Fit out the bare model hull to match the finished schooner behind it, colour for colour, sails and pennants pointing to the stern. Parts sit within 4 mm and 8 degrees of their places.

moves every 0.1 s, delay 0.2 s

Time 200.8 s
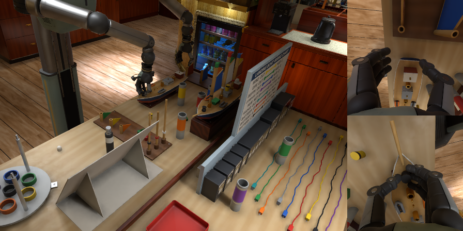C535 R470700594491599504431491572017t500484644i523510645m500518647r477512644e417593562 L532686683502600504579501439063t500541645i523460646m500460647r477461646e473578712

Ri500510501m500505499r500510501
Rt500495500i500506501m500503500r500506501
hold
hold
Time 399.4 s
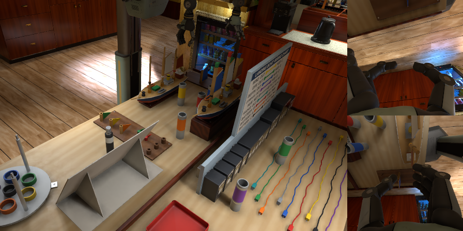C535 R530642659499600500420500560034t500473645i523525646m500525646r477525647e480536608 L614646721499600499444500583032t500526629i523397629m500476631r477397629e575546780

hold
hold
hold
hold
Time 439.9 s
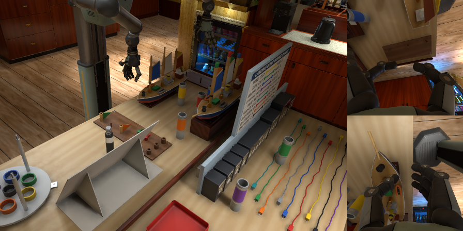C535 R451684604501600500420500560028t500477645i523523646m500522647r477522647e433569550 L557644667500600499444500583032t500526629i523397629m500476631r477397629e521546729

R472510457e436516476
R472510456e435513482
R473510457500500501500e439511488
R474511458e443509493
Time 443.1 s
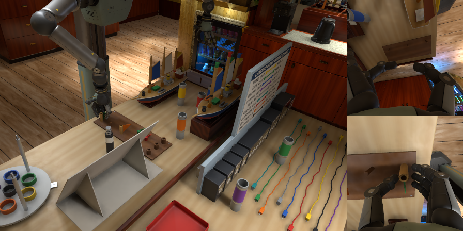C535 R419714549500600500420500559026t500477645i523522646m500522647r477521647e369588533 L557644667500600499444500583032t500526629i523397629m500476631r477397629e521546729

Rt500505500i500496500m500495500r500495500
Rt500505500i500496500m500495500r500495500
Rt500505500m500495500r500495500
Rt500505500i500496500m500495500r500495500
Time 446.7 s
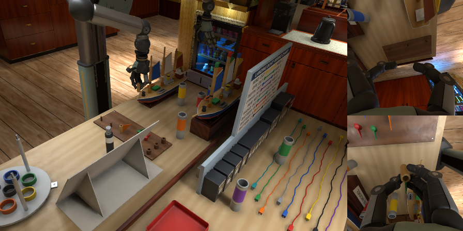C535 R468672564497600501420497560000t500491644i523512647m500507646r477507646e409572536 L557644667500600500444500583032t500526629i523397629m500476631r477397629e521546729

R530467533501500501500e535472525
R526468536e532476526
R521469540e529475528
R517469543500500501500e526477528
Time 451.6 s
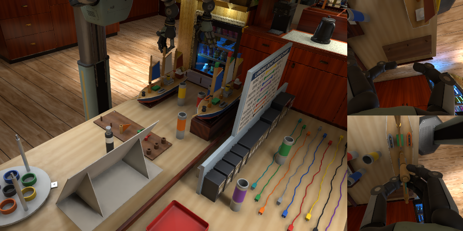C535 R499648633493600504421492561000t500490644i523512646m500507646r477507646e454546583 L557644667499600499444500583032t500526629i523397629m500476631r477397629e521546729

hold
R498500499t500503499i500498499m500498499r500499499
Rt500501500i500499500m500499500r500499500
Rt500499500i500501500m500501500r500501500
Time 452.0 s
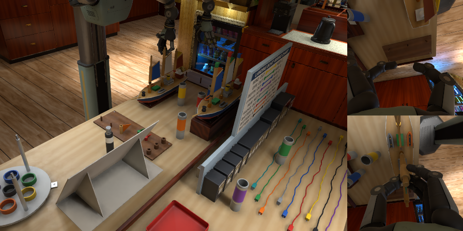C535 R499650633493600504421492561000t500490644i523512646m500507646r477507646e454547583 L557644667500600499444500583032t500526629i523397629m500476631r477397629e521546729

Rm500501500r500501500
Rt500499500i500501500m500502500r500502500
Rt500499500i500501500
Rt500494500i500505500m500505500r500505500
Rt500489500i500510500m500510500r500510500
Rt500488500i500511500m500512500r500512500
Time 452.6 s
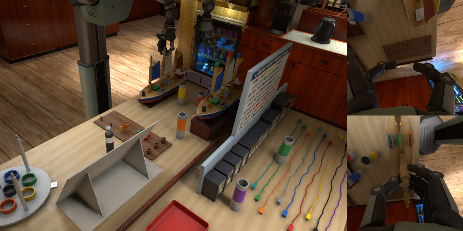C535 R499650633493600503421492561003t500489645i523514646m500509647r477509646e454548583 L557644667500600499444500583032t500526629i523397629m500476631r477397629e521546729

Rt500492500i500507500
hold
Rt500498500i500499500
R499494500
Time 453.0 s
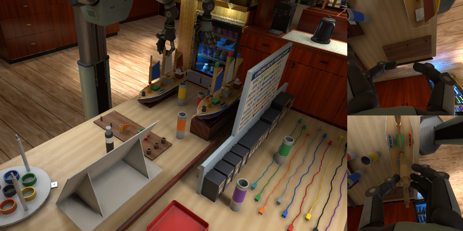C535 R499650633493600504421492561024t500478645i523524646m500520647r477520646e454548583 L557644667500600499444500583032t500526629i523397629m500476631r477397629e521546729

R499484500e496489501
R498476499e494484502
R497474499
R497480500
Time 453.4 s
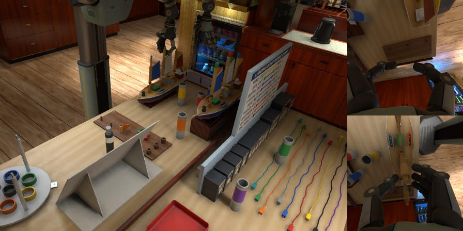C535 R499647633493600504421492561027t500477645i523523646m500522647r477522646e453545583 L557644667499600499444500583032t500526629i523397629m500476631r477397629e521546729

R498490500
hold
hold
hold
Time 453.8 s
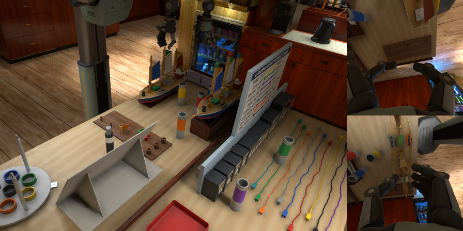C535 R499639633493600504421492561027t500477645i523523646m500522647r477522646e451540583 L557644667500600499444500583032t500526629i523397629m500476631r477397629e521546729

R498484497
R497471491
R494474475
R491486460
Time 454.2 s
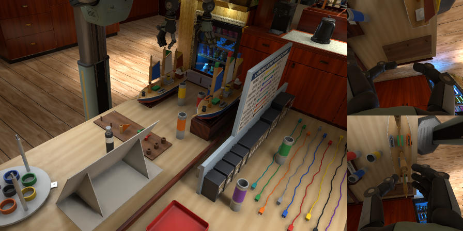C535 R499637633493600504421492561027t500477645i523523646m500522647r477522646e450539583 L557644667499600499444500583032t500526629i523397629m500476631r477397629e521546729

R490502451500500499500
R491515449e483506472
R492523452e486510475
R492526455e488513477
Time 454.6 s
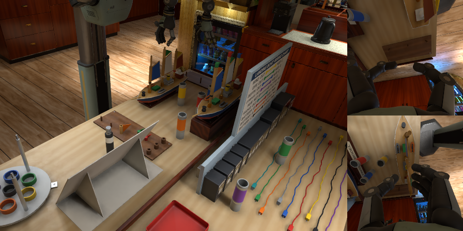C535 R497630621494600503421493561027t500477645i523523646m500522647r477522646e442535573 L557644667500600499444500583032t500526629i523397629m500476631r477397629e521546729

R490527455499500499500e488514478
R490526455
R488526455
R486527456499500499500
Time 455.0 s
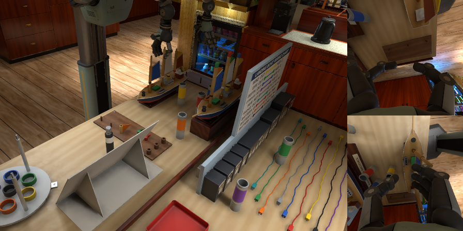C535 R494640599494600504421493561027t500477645i523523646m500522647r477522646e436540562 L557644667499600499444500583032t500526629i523397629m500476631r477397629e521546729

R483528456
R481527458e481523477
R479526460500500499500e478526476
R475527461499500499500e474528476
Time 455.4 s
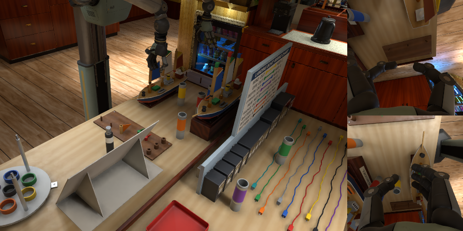C535 R489654577495600502421495561028t500477645i523523646m500522647r477522646e429547552 L557644667500600499444500583032t500526629i523397629m500476631r477397629e521546729

R473527462
R471527464499499499500e473524482
R470526465e469526482
R467527466500500499500
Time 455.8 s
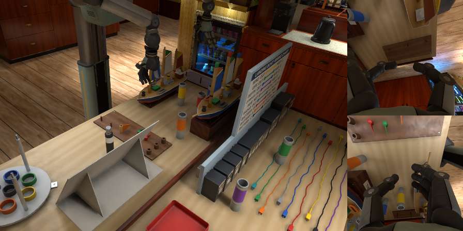C535 R480665561496600502421496561028t500477645i523523646m500522647r477522646e418558542 L557644667500600499444500583032t500526629i523397629m500476631r477397629e521546729

R468526466e470522488
R469527467499500499500e471521490
R470529468
R471531469499500499500e478522495 Le501501497
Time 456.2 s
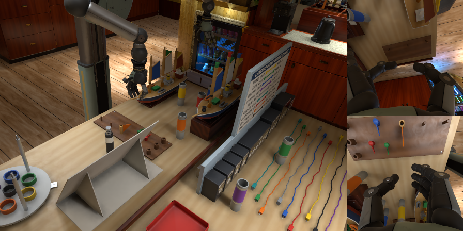C535 R466678543498600502420497561028t500477645i523523646m500522647r477522646e403568535 L557644667500600499444500583032t500526629i523397629m500476631r477397629e521546729

R474533473e483524497
R476536477499500499500e490520499
R484533485
R492527492
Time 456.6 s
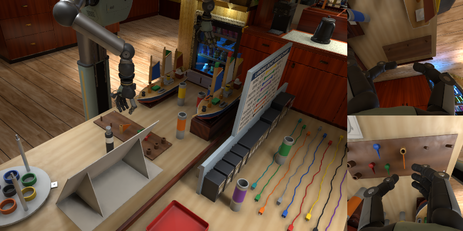C535 R455690531499600501420498561028t500477645i523523646m500522647r477522646e393578532 L557644667500600499444500583032t500526629i523397629m500476631r477397629e521546729

R497515498
hold
hold
hold
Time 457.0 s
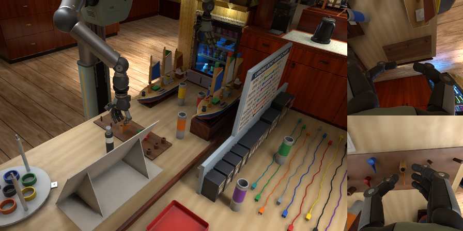C535 R449704525499600501420499560028t500477645i523523646m500522647r477522646e393583533 L557644667500600500444500583032t500526629i523397629m500476631r477397629e521546729

hold
hold
R500499501
hold
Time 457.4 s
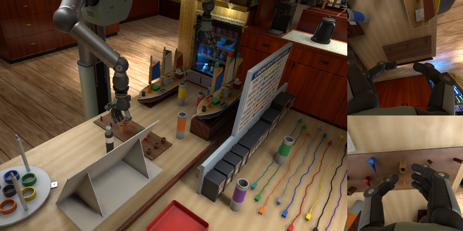C535 R449704525500600500420500560028t500477645i523523646m500522647r477522646e393583533 L557644667500600499444500583032t500526629i523397629m500476631r477397629e521546729

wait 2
R501510502500499499500
R502522502
R502524501500499500500
R501519501
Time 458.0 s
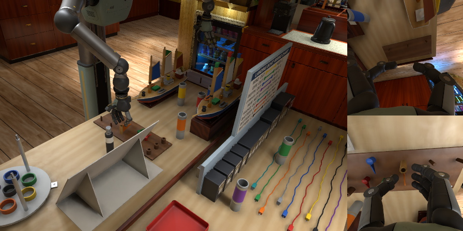C535 R450707525500600501420500560028t500477645i523523646m500522647r477522646e393584533 L557644667500600499444500583032t500526629i523397629m500476631r477397629e521546729

R499510501
hold
hold
hold
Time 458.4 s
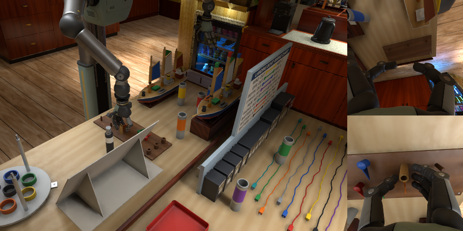C535 R451714525500600501419500559028t500477645i523523646m500522647r477522646e397589534 L557644667500600500444500583032t500526629i523397629m500476631r477397629e521546729

R499499500499500500500t500501500m500498500r500499500
R499499500t500504500i500496500m500496500r500496500
Rt500505500m500495500
Rm500495500r500496500
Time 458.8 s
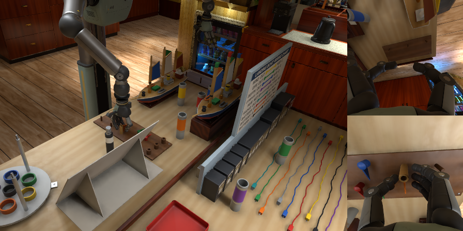C535 R450714525500600500419500559027t500477645i523523646m500521647r477522646e397589534 L557644667500600499444500583032t500526629i523397629m500476631r477397629e521546729

Rt500505500i500496500m500495500r500495500
Rt500505500i500496501m500495500
Rm500495500r500495500
Rt500505500i500496500m500495500r500495500
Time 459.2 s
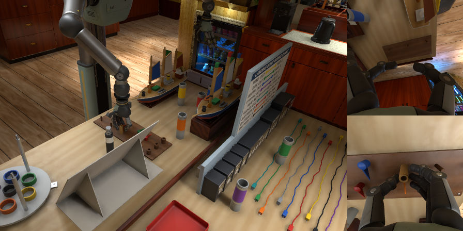C535 R450714525500600500419500559016t500482645i523518646m500516647r477516646e397589534 L557644667500600500444500583032t500526629i523397629m500476631r477397629e521546729

Rt500504500i500494500m500495500r500495500
Rt500504500m500495500r500495500
Rt500504500i500495500m500495500r500495500
Rt500504500i500497500m500495500r500495500
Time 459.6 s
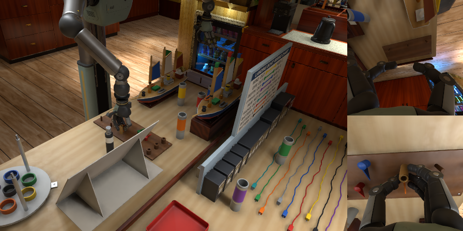C535 R450714525500600500419500559005t500487645i523513647m500510647r477511647e397589534 L557644667500600500444500583032t500526629i523397629m500476631r477397629e521546729

Rt500499500i500500499r500495500
Rt500503499i500497499m500499499r500500499
Rt500506497i500495498m500498498r500499499
Rt500510496i500494498m500497498r500498498
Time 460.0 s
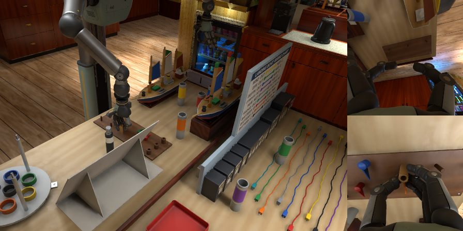C535 R450714525500600500419500559001t500488645i523512647m500506647r477506647e397589534 L557644667500600499444500583032t500526629i523397629m500476631r477397629e521546729

Rt500509496
R499497501r500496498
R499489501m500496498r500497499
R500480501t500507497i500494498
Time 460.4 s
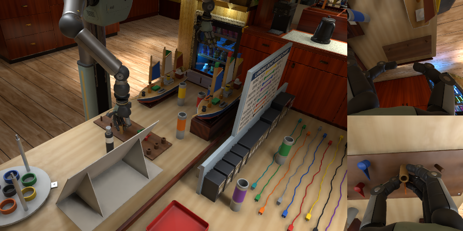C535 R450714525500600500419500559000t500490644i523511647m500507646r477506646e397589534 L557644667500600500444500583032t500526629i523397629m500476631r477397629e521546729

R500476501
R499476501
R499484501
hold
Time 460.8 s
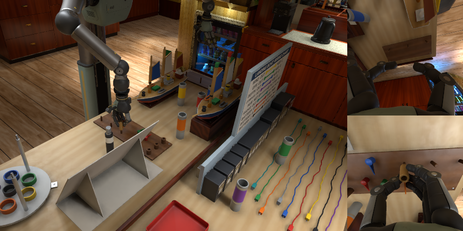C535 R450706525500600500419500559000t500490644i523511647m500506646r477506646e394585533 L557644667500600500444500583032t500526629i523397629m500476631r477397629e521546729

hold
hold
R504486506
R509473512e506486499
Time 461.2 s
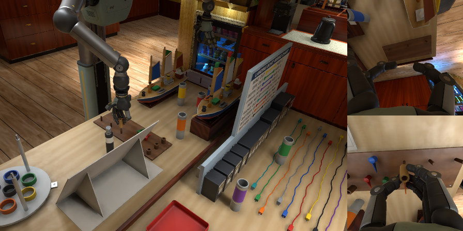C535 R450704525500600500419500559000t500490644i523511647m500506646r477506646e393584533 L557644667500600500444500583032t500526629i523397629m500476631r477397629e521546729

R517467521
R523467528500500501500
R527466531500500502500
R528468532
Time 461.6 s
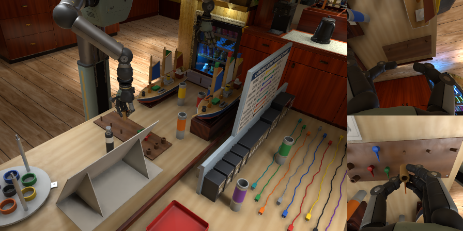C535 R456693531500600500419500559000t500490644i523511647m500506646r477506646e393579532 L556644667500600500444500583032t500526629i523397629m500476631r477397629e521547729

R528468532
R526468532501501501500
R525468533
R524468535500500502500e532483512
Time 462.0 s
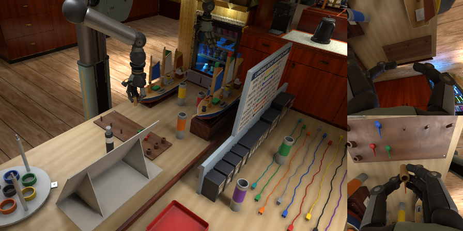C535 R468679545499600500420499559000t500490644i523511647m500506646r477506646e403573534 L557644667500600500444500583032t500526629i523397629m500476631r477397629e521547729

R521467536e533477515
R519467538500500501500e528474515
R515468539e525472517
R512467539501500501500e524471519
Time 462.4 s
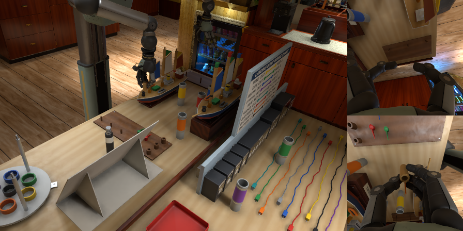C535 R478665560497600500420497560000t500490644i523511647m500506646r477506646e414565539 L557644667500600500444500583032t500526629i523397629m500476631r477397629e521546729

R508467540e520474518
R506467541e519473520
R503468541500501501500e517474521
R502468542e516473523
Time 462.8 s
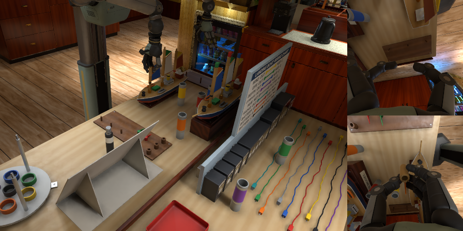C535 R483651578496600501420496560000t500490644i523511647m500506646r477506646e423553546 L557644667500600499444500583032t500526629i523397629m500476631r477397629e521546729

R500469543501500501500e514473524
R500471543501500501500e514477523
R499476544
R499483543501500501500e517487525
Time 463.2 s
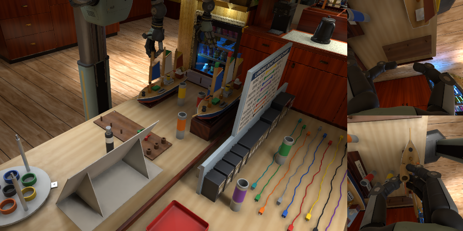C535 R484637596494600501420495560000t500490644i523511647m500506646r477506646e429540556 L557644667500600499444500583032t500526629i523397629m500476631r477397629e521546729

R499499531e515490522
R499512519e513500513
R499511508
hold
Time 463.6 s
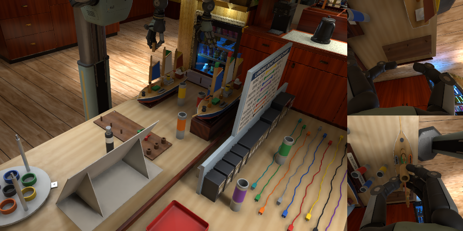C535 R484634612493600501421494561000t500490644i523511647m500506646r477506646e435533566 L557644667500600499444500583032t500526629i523397629m500476631r477397629e521546729

R498500499
hold
hold
hold
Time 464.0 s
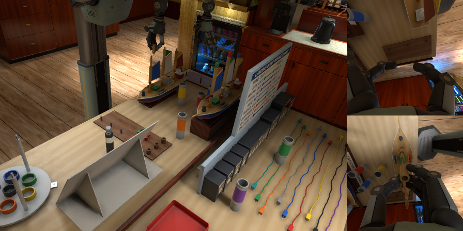C535 R484636614493600501421493560000t500490644i523511647m500506646r477506646e437535567 L557644667499600499444500583032t500526629i523397629m500476631r477397629e521546729

hold
R498500499
R498500498
hold
